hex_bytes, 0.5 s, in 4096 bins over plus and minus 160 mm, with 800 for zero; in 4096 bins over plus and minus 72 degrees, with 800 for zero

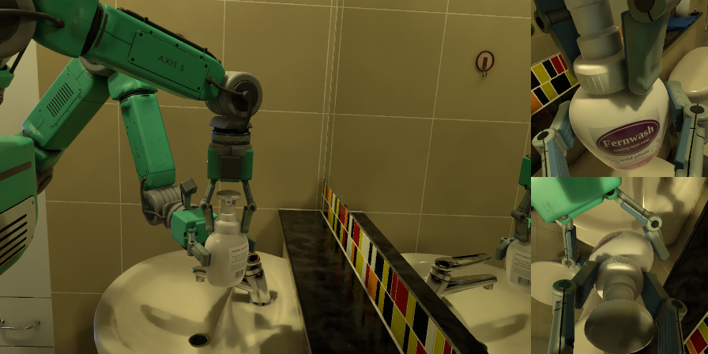R -53 237 700, -1 100 1, 100 1 10, 45. L -47 283 695, 67 14 -73, -73 0 -68, 85. Base. Camera 384, 1 21 98, 100 -5 0

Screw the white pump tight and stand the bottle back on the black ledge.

8008008008008008007FE800800800800800800837800800800
